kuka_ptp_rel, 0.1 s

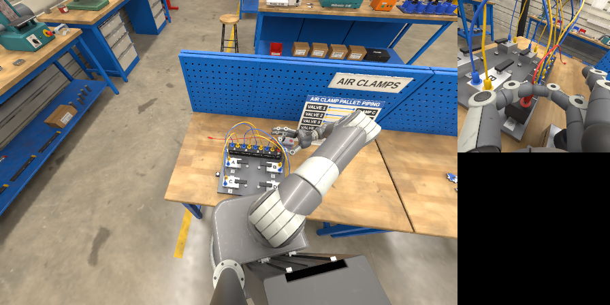R joints 60 76 14 68 -17 126 -119, 457 -245 121, -1 97 -25, 97 6 23, 0, tips 0 -12 160, 30 94 176, 0 5 160, -30 95 176. Torso joints 877. Base. Camera 7 144 891, 51 -10 -85, -19 -98 0

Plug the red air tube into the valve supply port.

PTP_REL {A1 0.45, A2 1.06, A3 0.74, A4 -1.10, A5 -1.92, A6 2.69, A7 -0.92}
GRIP(0.2)
